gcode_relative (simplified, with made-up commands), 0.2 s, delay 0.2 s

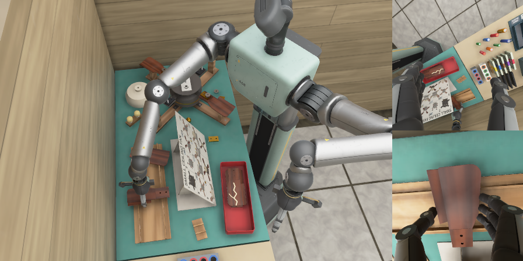R 643 -145 48, 2 0 -100, -58 -81 -1, 80, tips 0 -49 145, 23 49 147, 0 48 147, -23 46 147. L 408 383 441, 0 0 -100, 94 35 0, 126, tips 0 76 145, 23 -74 147, 0 -74 147, -23 -74 147. Base. Camera 915 502 1565, -38 -41 -83, -72 69 0

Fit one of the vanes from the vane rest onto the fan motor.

T1 G91 G1 X-30.7 Y-31.7 Z37.6 A0.0 B0.4 C4.1 S64.7
T2 G91 G1 X-0.1 Y-0.5 Z0.2
